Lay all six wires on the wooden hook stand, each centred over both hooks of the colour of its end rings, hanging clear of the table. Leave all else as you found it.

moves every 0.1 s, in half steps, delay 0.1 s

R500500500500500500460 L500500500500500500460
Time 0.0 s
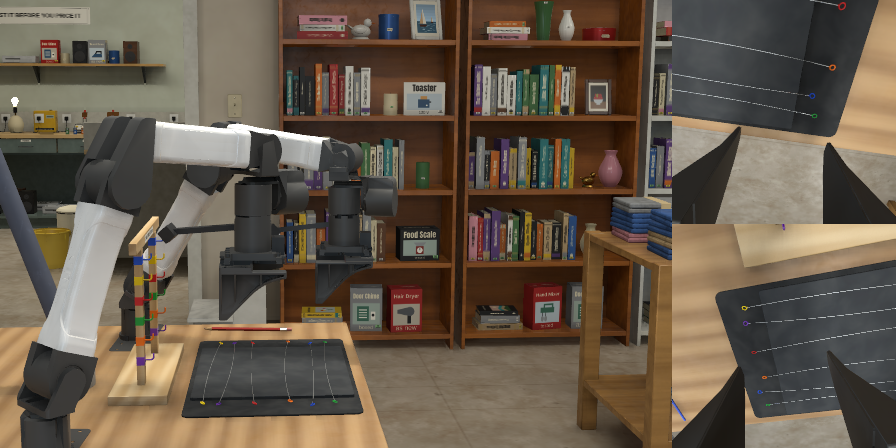C508 R455584618498600501497499600075 L492592678500600498500502600075

R501500507506490496460 L500500496496510494460
R502502521513476490460 L500500491490526487460
R505506533522460486477 L491504490486544478465
R506512544527444479500 L483504490482562472500
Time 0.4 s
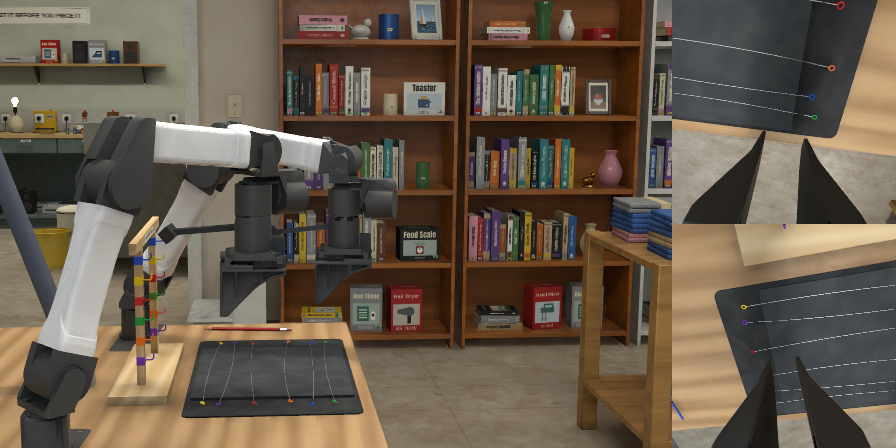C508 R455585619499600502494498600017 L491594679499600498504502600022

R503512556534430473500 L476500489478576466500
R502510564537420471500 L471498487477586463500
R502508569540416470500 L464506486476590465500
R502508569541414468500 L457516488477592468500
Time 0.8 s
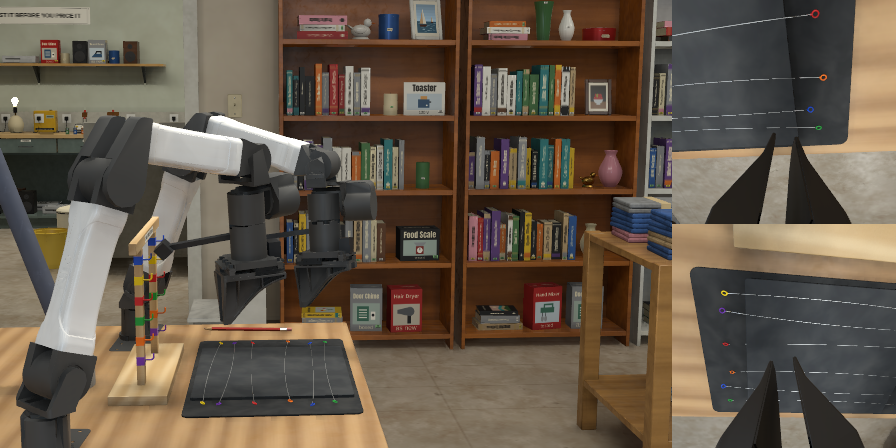C508 R455589624505599511467491594017 L484596680506599490532507595016

R504508570541414468500 L453520488477594468500
R503506567541414468500 L453520488477594468500
R502502569541414468500 L454518486477592468500
R500502570541414468500 L452518485477592468500
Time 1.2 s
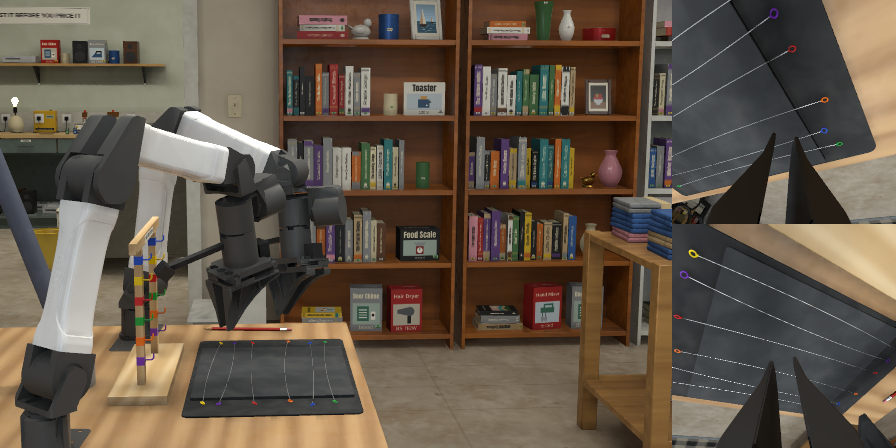C508 R454593631508596527434485574017 L474601680508598480565510575016

R497502571541412468500 L451520487477592468500
R494502572541412468500 L447522492476592470500
R493502569540412470500 L445522495476590470500
R492502567538414469500 L445522495477586472500
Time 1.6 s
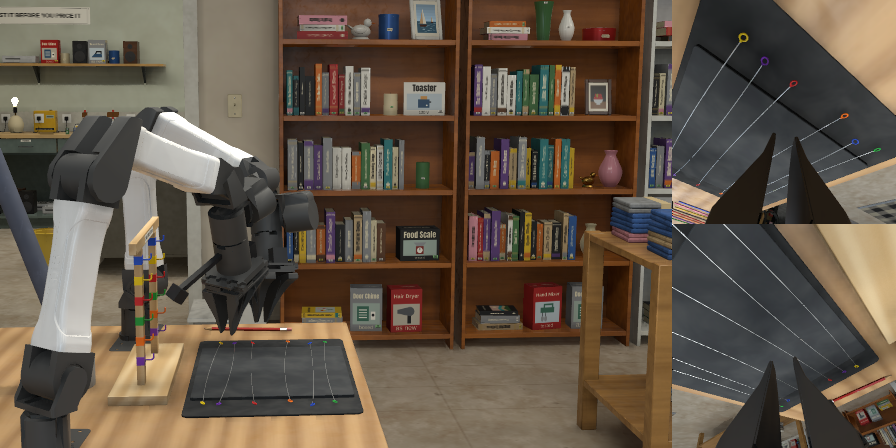C508 R453596638506591542411486544017 L464604681507595469589508545016

R489508559534422473500 L440520497480578476500
R487522549529432480500 L436518502481568483500
R486524537521446487500 L443514505485552489500
R489522526514462493500 L456510505489536495500
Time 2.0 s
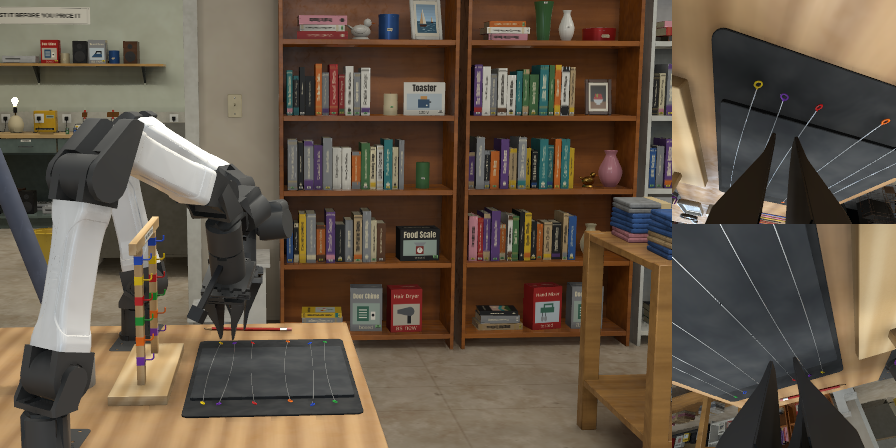C508 R452600644499585552401491513017 L454608682503592460599503513016

R490516517 L468506503
hold
R490516509
hold
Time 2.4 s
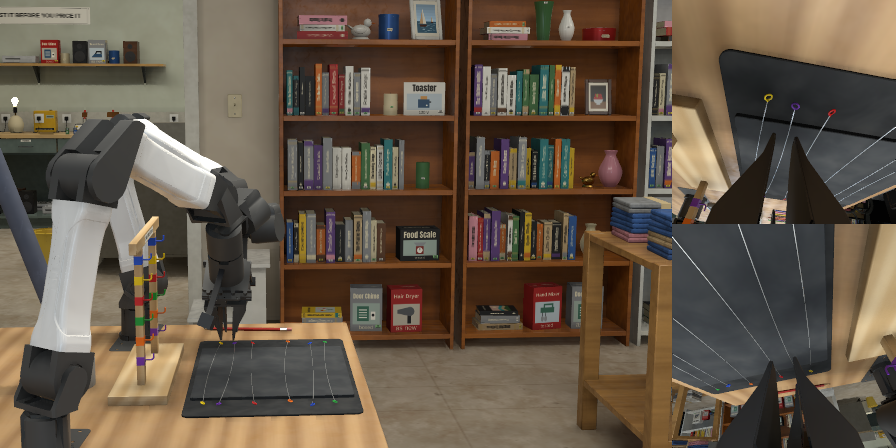C508 R452600645497583555400494503017 L451609682500591458600501502016

hold
L496516498500500500500
L515538491502496495500
L520552489505494494500
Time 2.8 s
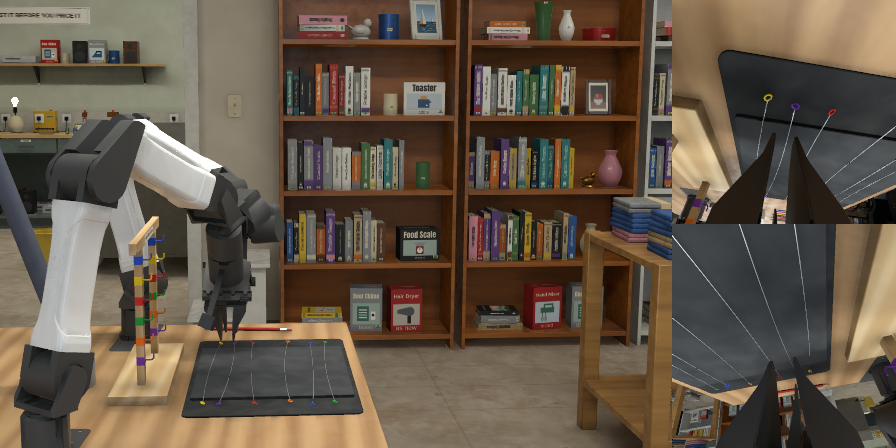C508 R452600646496583555400494502017 L451609682499591458600501501016

L522554490
L514548493506496496500
L505538498505496498500
L500528500504498500500
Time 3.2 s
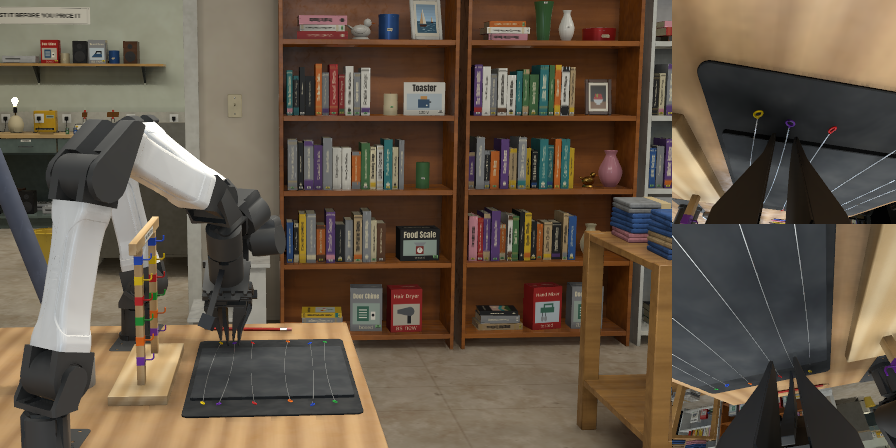C508 R452600646496583556400494502017 L452615681501591459600500502016

L497522503
hold
hold
L495520502504498502484
hold
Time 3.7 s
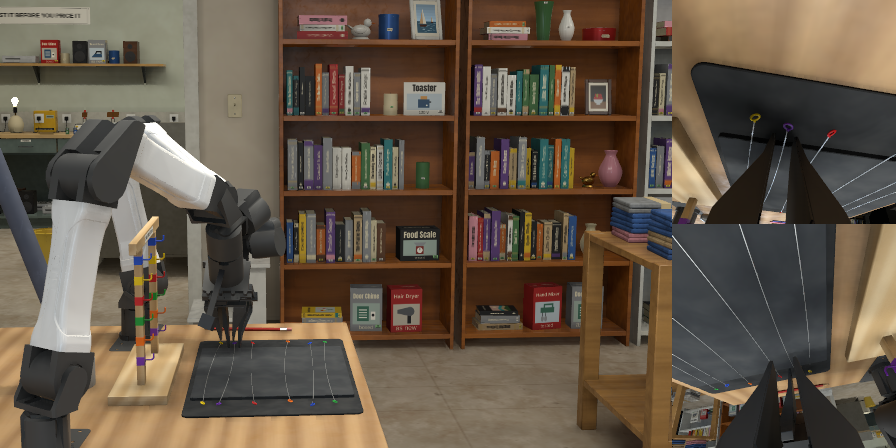C508 R452600646496583556400494502017 L452616681501591459600500502013

hold
hold
hold
hold
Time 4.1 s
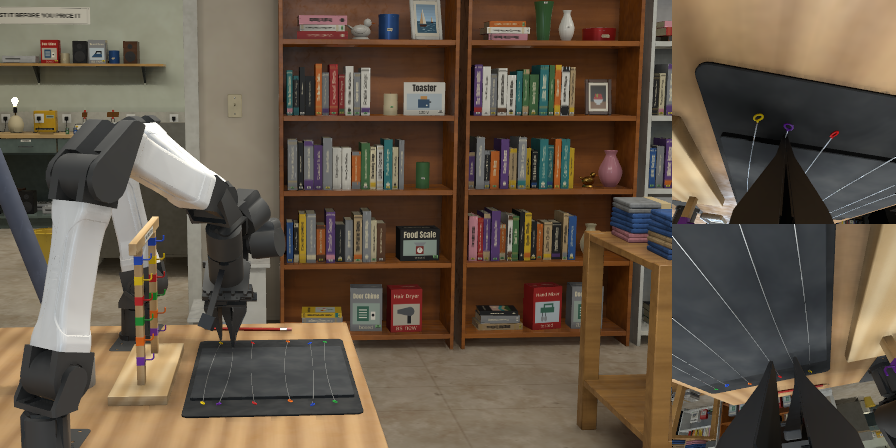C508 R452600646496583555400494502017 L452616681501591459600500503000

L498512504
L495484502504500502500
L490454502
L491432500
